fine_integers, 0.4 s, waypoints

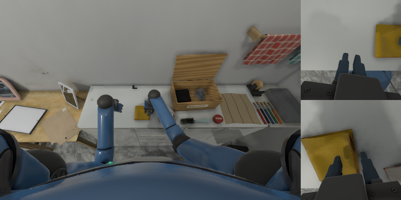R 499 13 27, 0 16 -99, -1 -99 -16, 43. L 456 217 140, 31 0 -95, -17 -98 -6, 14. Base. Head 0 58. Camera 99 0 832, 53 0 -85, 0 -100 0
49858,1262,2675,-29832,136,10,4265,45564,21740,14028,-30633,2727,-4836,1352,0,0,0,17,10112

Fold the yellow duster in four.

49930,1266,1255,-29837,3,16,4265,45536,21737,14059,-30633,2728,-4837,1352,-7,4,3,21,10111
